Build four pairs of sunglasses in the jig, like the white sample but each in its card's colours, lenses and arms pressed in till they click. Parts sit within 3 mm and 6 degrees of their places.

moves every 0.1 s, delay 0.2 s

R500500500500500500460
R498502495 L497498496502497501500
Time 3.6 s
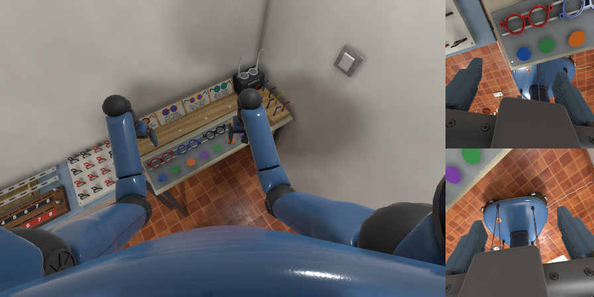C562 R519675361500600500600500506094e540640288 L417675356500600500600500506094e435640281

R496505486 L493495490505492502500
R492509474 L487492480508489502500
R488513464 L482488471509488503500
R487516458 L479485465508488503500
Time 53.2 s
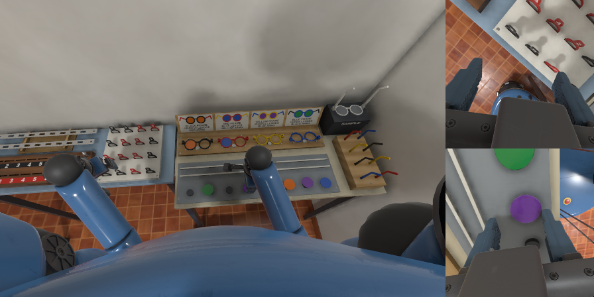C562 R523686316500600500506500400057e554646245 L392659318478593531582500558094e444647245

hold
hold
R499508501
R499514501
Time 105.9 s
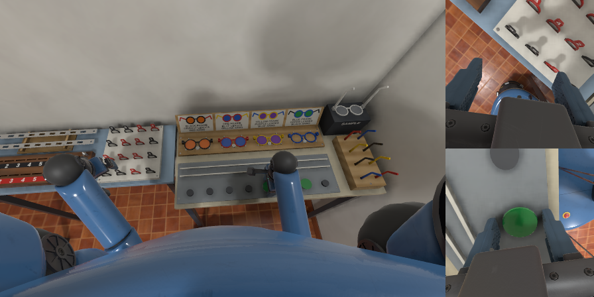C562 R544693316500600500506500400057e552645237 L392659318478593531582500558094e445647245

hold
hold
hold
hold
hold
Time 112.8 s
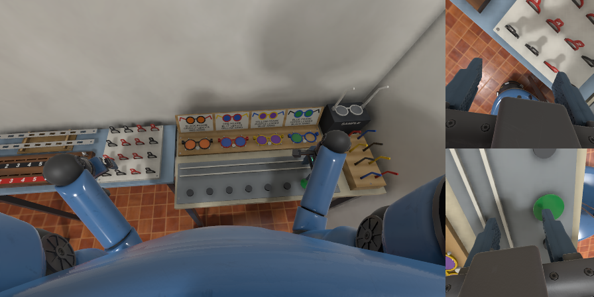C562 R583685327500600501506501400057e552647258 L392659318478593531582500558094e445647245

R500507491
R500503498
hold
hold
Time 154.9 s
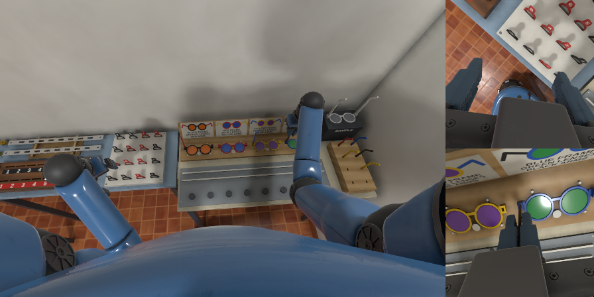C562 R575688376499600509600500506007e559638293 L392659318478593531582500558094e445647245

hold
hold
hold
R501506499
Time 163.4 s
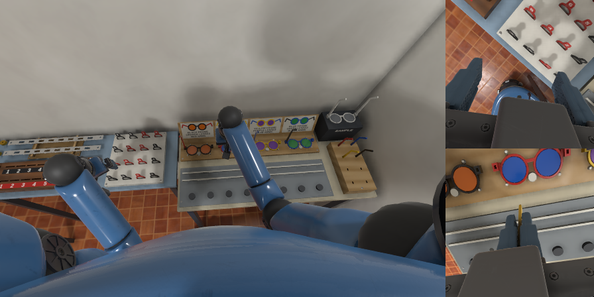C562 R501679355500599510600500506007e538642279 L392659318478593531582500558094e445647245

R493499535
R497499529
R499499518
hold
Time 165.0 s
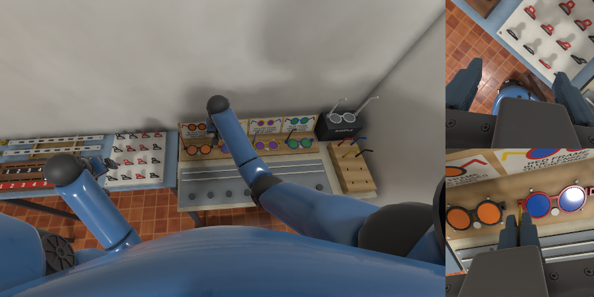C562 R494686371500600509600500506007e530635294 L392659318478593531582500558094e445647245

R501501501
R501504501
R500505500
R500504499
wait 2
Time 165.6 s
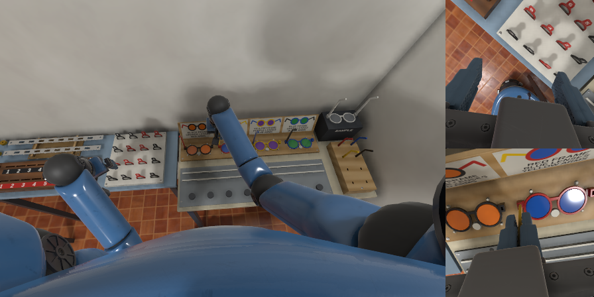C562 R494687371500600509600500506007e530635295 L392659318478593531582500558094e445647245

R500493500
R500483500
R500479500
R500483499
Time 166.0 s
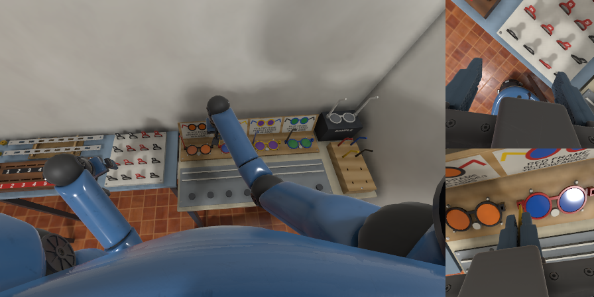C562 R494684371500600510600500506007e530635294 L392659318478593531582500558094e445647245

R500491499
R500497500
hold
hold
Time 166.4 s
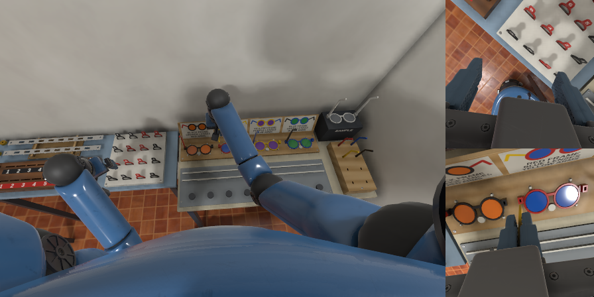C562 R494679371500600510600500506007e529634295 L392659318478593531582500558094e445647245

R500508500
R500516500
R500517500
R500513499
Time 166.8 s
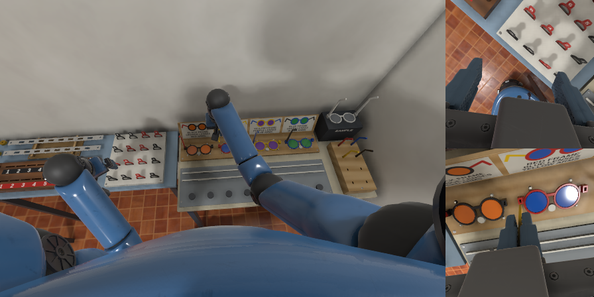C562 R494680371500600509600500506007e529634295 L392659318478593531582500558094e445647245

R500506499
R500502500
hold
hold
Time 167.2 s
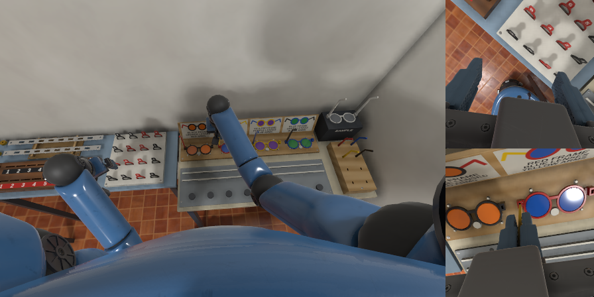C562 R494686371500600509600500506007e530635294 L392659318478593531582500558094e445647245

R500499500
hold
R500499500
hold
R500499500
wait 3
R500503500
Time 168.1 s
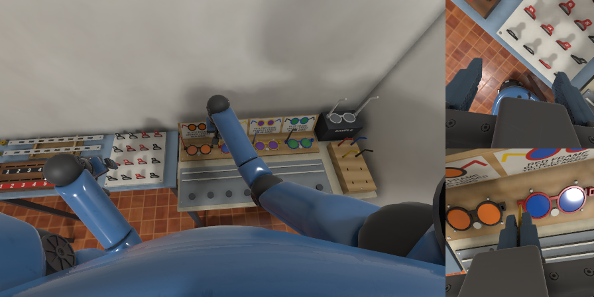C562 R494686371500600509600500506007e530635294 L392659318478593531582500558094e445647245

R500506500
R500505500
hold
hold
hold
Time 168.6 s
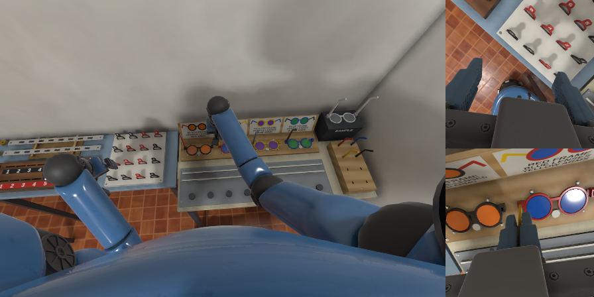C562 R494687371500600509600500506007e530635294 L392659318478593531582500558094e445647245

R500504499
R500507499
R500507499
R501509499
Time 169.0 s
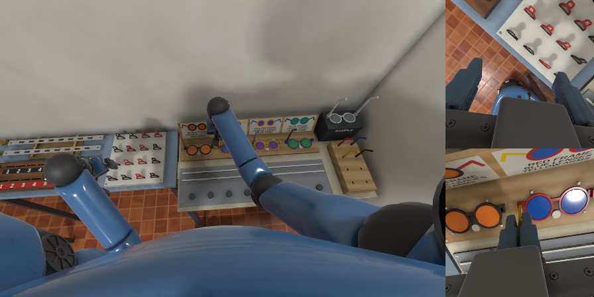C562 R494688371500600510600500506007e530635294 L392659318478593531582500558094e445647245

R501509499
hold
hold
R501504500
R501500500499500500510
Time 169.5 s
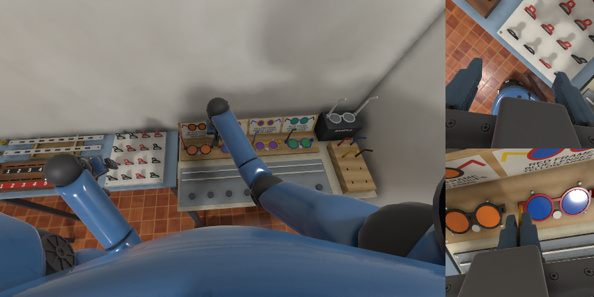C561 R494689372500599510600500506007e530635295 L392659318478593531582500558094e445647246

R501499500499500500507
hold
hold
hold
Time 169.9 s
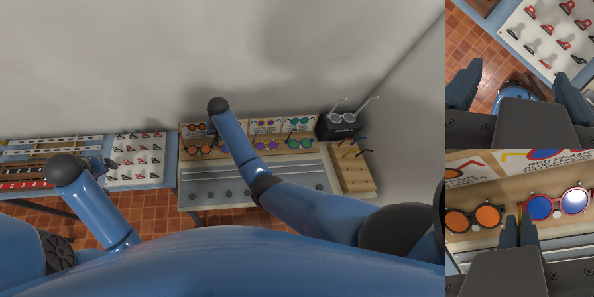C562 R494688371500600509600500506007e530635294 L392659318478593531582500558094e445647245

hold
R500500499
R501500491
R502500480
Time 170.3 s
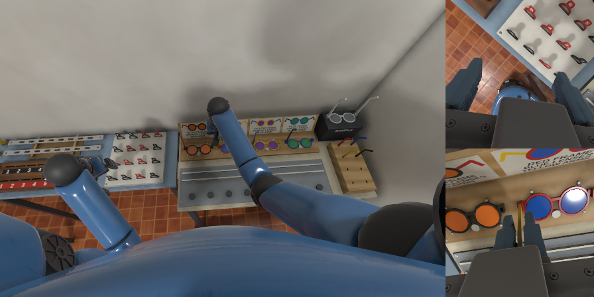C562 R494688371500600509600500506014e530635295 L392659318478593531582500558094e444647245

R504500469
R508499463501500500515
R518500468
R529501479
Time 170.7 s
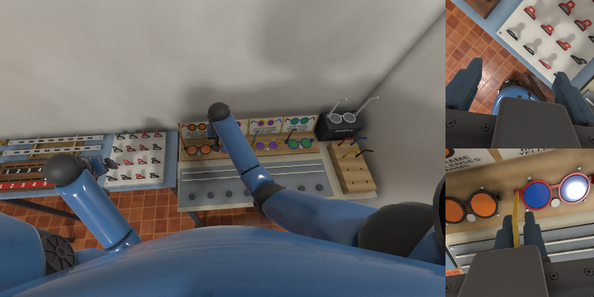C562 R495688361500600509600500506014e534640283 L392659318478593531582500558094e445647245

R541502487
R549502492
R551502493500500500500
R551501493
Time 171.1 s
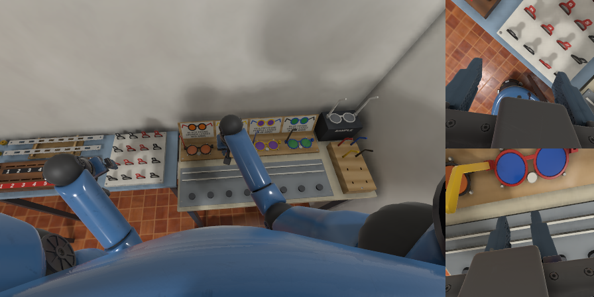C562 R510689352500599510600500506029e543645273 L392659318478593531582500558094e445647245

R552501493
R552501493
R551501493
R551501493501500500500
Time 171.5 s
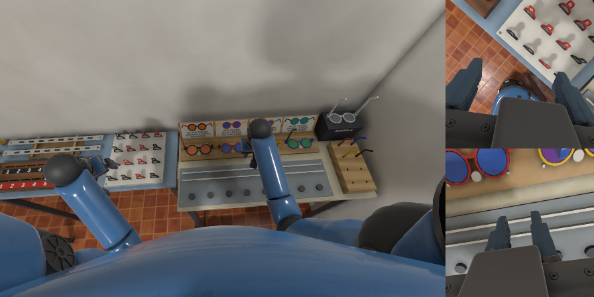C562 R530689349499599510600500506029e547646267 L392659318478593531582500558094e444647245

R551501493
R552501493
R552501493
R552502493500500499500
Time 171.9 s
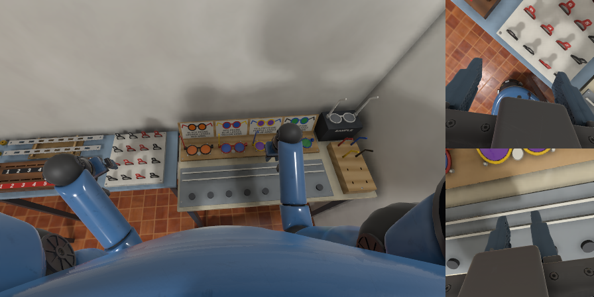C562 R553690346498599511600501506029e550647261 L392659318478593531582500558094e445647245

R552502493
R552501494
R552501494
R552501494501500499500
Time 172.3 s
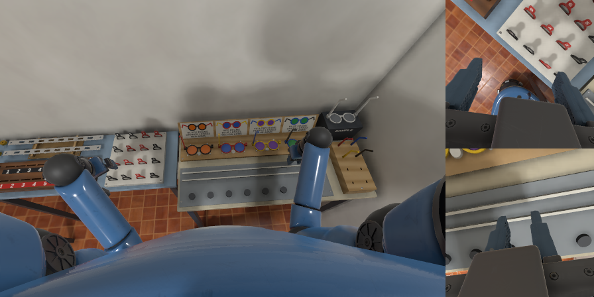C562 R575690342498599511600501506029e552647261 L392659318478593531582500558094e445647245

R552501493
R553500493
R553500494
R552501495
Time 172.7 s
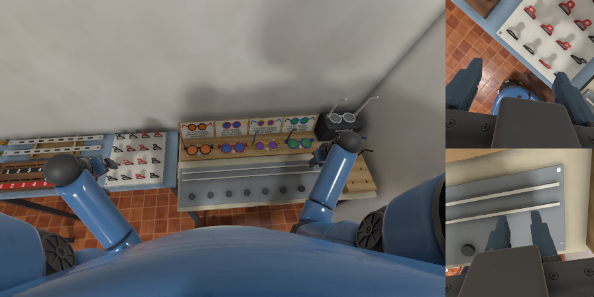C562 R598691339498599512600501507029e557646265 L392659318478593531582500558094e445647245

R551501496
R548500498
R539499504
R527499513501500499500
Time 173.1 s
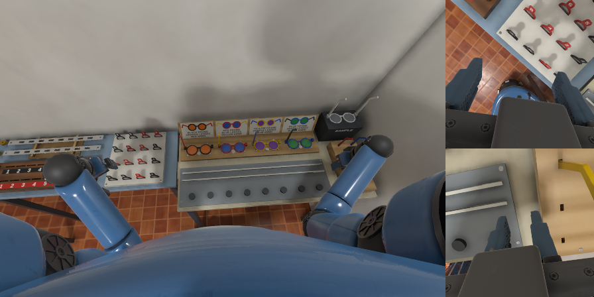C562 R621691336499599512600501507029e567644271 L392659318478593531582500558094e445647245

R513500525
R503499534
R498499532
R498499524
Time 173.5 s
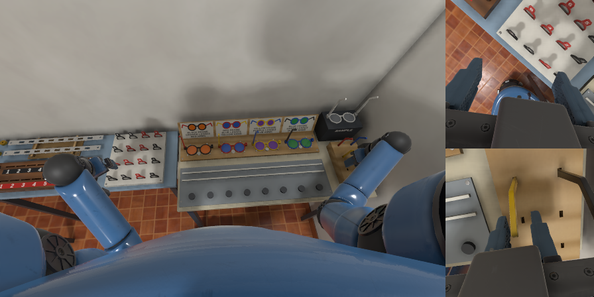C562 R633691342499599513600500507029e576639279 L392659318478593531582500558094e444647245

R499499512
hold
hold
hold
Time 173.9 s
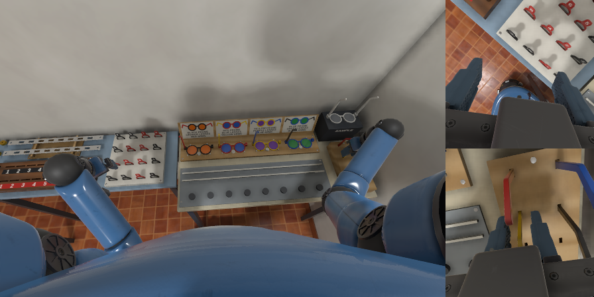C562 R633691352499599513600500507029e580636285 L392659318478593531582500558094e445647245

R500500500
R500500500500500500470
R500500500
hold
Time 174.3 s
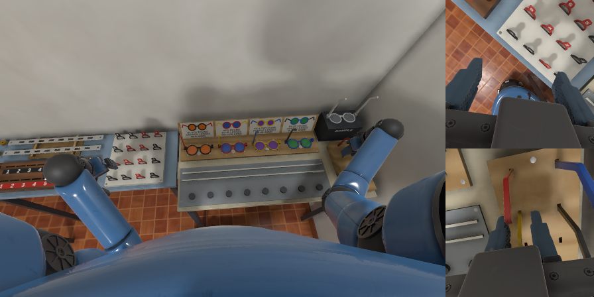C562 R633691352499599513600500507029e579636286 L392659318478593531582500558094e445647245

hold
hold
hold
hold
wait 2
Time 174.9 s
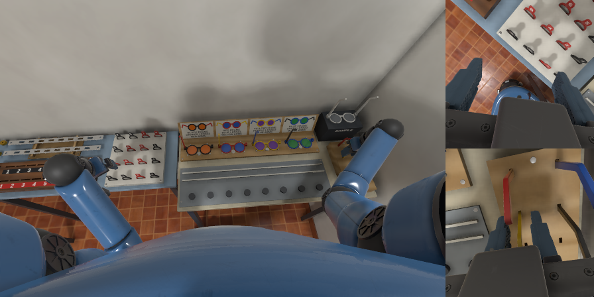C562 R633691352499599513600500507029e579636286 L392659318478593531582500558094e445647245

hold
hold
hold
R500496500
R500489500
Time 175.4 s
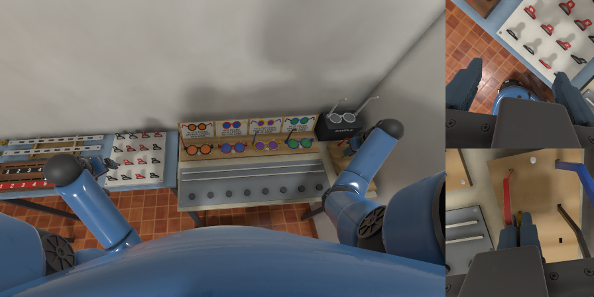C562 R633691352499599513600500507007e579636286 L392659318478593531582500558094e444647245

R500482499
R500477499
R500478499
R500481499
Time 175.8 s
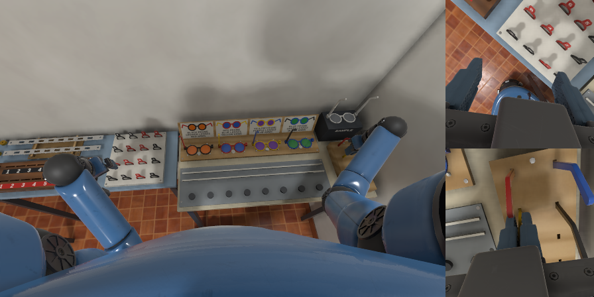C562 R633687352499599513600500507007e579636286 L392659318478593531582500558094e444647245

R493488499
R482495499
R468500499
R456500499
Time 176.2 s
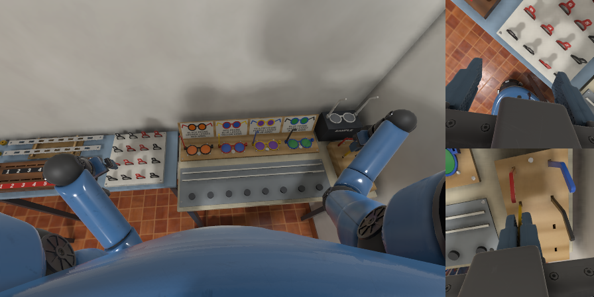C562 R632679352500599513600500506007e579636286 L392659318478593531582500558094e444647245

R450499500
R448499502
R448500503499500501500
R449501503
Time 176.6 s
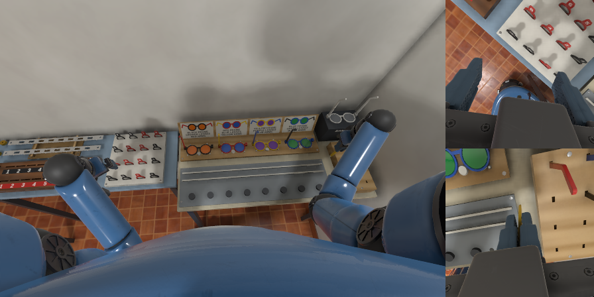C562 R612678352500599513600499506007e567642280 L392659318478593531582500558094e445647245

R448501503
R448500503
R448499503499500500500
R448499502
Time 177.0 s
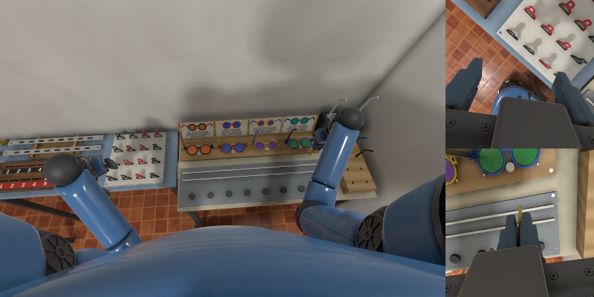C562 R588679353500599512600500506007e558644275 L392659318478593531582500558094e444647245

R448500503
R449500503
R449500503
R449499503499500501500
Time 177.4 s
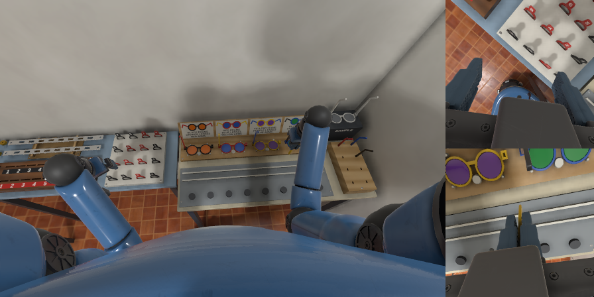C562 R568678355500599511600499506007e554645273 L392659318478593531582500558094e445647245

R448499504
R448500504
R453500506
R462500510
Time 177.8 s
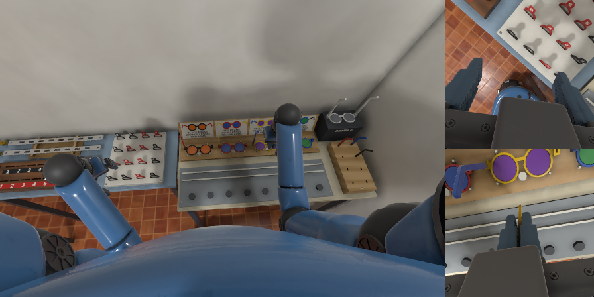C562 R545678356500599510600499506007e549645274 L392659318478593531582500558094e444647245

R473499520
R485499531499500501500
R494499534
R498500528
